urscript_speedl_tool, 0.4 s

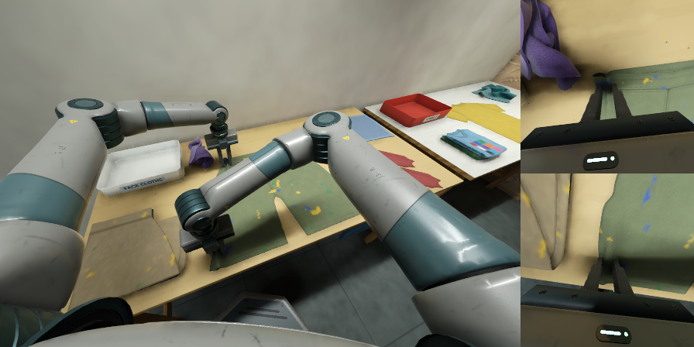R -137 584 188, 0 100 0, 93 0 37, 24. L -160 584 586, 1 100 0, 93 -1 37, 24. Base. Head 5 48. Camera 1399, 0 75 67, 100 0 0

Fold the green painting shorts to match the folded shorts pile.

speedl(in_tool([0.000, 0.011, -0.002, 0.00, 0.00, 0.00]), a=5) # right
rq_move(233) # right
speedl(in_tool([0.000, 0.012, 0.000, 0.00, 0.00, 0.00]), a=5) # left
rq_move(233) # left
set_base([0.000, 0.000, 0.000])
set_head([0.00, 0.00])
